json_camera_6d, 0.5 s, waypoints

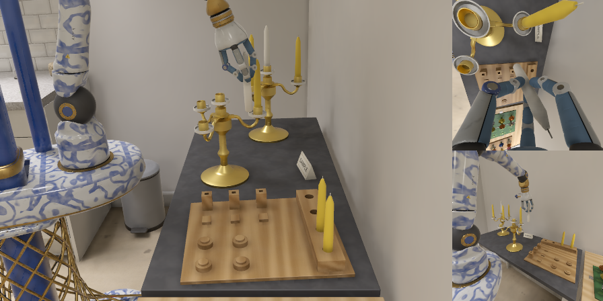R 55 -204 1211, 39 84 37, 82 -14 -55, 13, tips 0 -14 146, 10 6 145, -15 9 147. Base. Camera 653, -6 -92 -40
{"arm": {"position": [0.055, -0.204, 1.211], "rotation": [0.413, -0.522, 0.747, 0.821, -0.142, -0.553], "gripper": 0.013, "thumb": [0.000, -0.014, 0.146], "index": [0.010, 0.006, 0.145], "middle": [-0.015, 0.009, 0.147]}, "base": [0.000, 0.000, 0.000]}

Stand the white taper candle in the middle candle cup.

{"arm": {"position": [-0.019, -0.281, 1.275], "rotation": [0.270, -0.534, 0.801, 0.898, -0.162, -0.410], "gripper": 0.001, "thumb": [0.000, 0.002, 0.138], "index": [-0.007, -0.001, 0.135], "middle": [0.007, -0.005, 0.133]}, "base": [0.000, -0.001, 0.000]}
